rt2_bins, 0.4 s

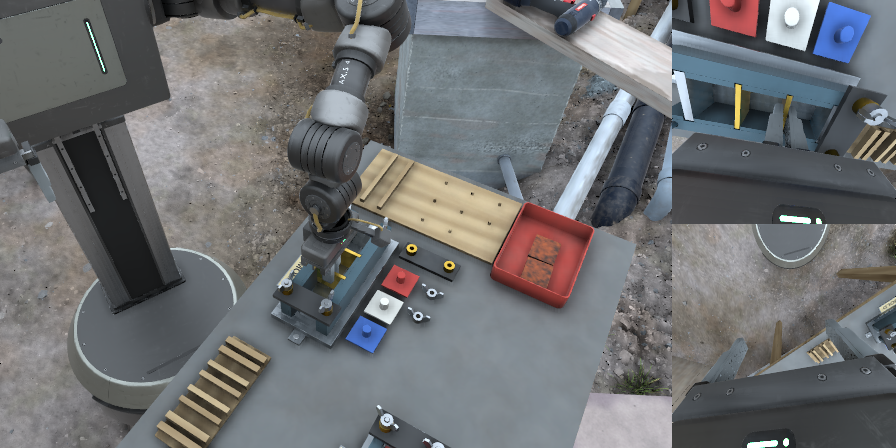R 362 -136 1138, 0 0 -100, 0 100 0, 110. L 544 278 899, 0 0 -100, 46 -89 1, 5. Base. Camera 1036 -23 1716, -54 35 -76, 53 85 1

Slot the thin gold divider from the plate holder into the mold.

0 128 128 128 128 128 128 0 128 129 127 128 128 128 191 128 128 128
